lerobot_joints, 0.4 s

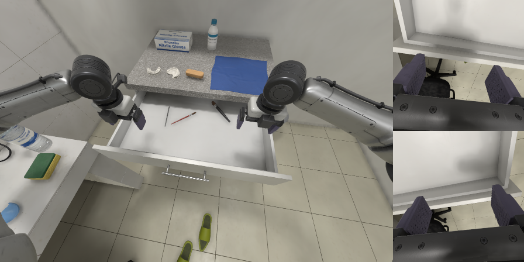R joints 94 36 -83 106 96 -98 70, 499 -139 230, 0 0 -100, 0 -100 0, 94. L joints 99 62 -87 120 99 -97 59, 436 291 234, 0 0 -100, 0 -100 0, 94. Torso joints 199. Camera 226 12 604, 50 9 -86, 18 -98 0
{"right_j1.pos": 94.2, "right_j2.pos": 36.2, "right_j3.pos": -83.3, "right_j4.pos": 105.6, "right_j5.pos": 95.7, "right_j6.pos": -97.9, "right_j7.pos": 69.9, "right_grip.pos": 100, "left_j1.pos": 99.0, "left_j2.pos": 61.8, "left_j3.pos": -87.4, "left_j4.pos": 119.8, "left_j5.pos": 99.0, "left_j6.pos": -97.1, "left_j7.pos": 58.6, "left_grip.pos": 100, "t1.pos": 198.6}

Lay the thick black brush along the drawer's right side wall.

{"right_j1.pos": 90.4, "right_j2.pos": 33.2, "right_j3.pos": -84.5, "right_j4.pos": 100.8, "right_j5.pos": 87.5, "right_j6.pos": -91.6, "right_j7.pos": 57.8, "right_grip.pos": 100, "left_j1.pos": 99.0, "left_j2.pos": 61.8, "left_j3.pos": -87.3, "left_j4.pos": 119.8, "left_j5.pos": 99.0, "left_j6.pos": -97.0, "left_j7.pos": 58.7, "left_grip.pos": 100, "t1.pos": 198.6}
